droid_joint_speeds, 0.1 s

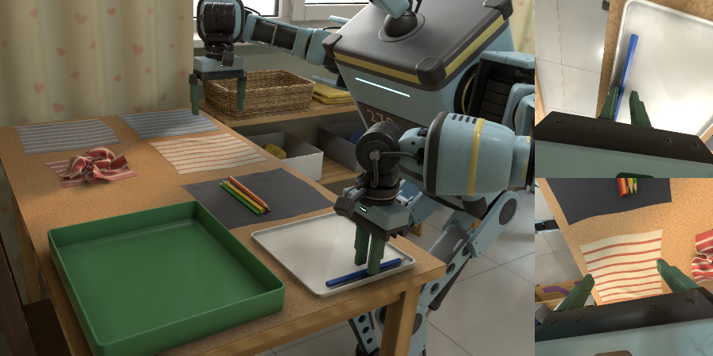R joints 139 59 -89 119 103 -98 -29, 451 -270 144, 1 0 -100, 100 0 1, 110. L joints 129 62 -99 120 89 -85 57, 454 294 23, -1 1 -100, -1 -100 -1, 22. Torso joints 278. Base. Camera 1028 847 506, -50 -77 -40, -85 53 5

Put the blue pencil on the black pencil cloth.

[0.00, 0.00, 0.00, 0.01, 0.00, 0.00, 0.00, 0.00, -0.02, 0.01, -0.01, 0.01, -0.02, 0.01, 0.00, 0.80, 0.000, 0.000, 0.000, 0.00]
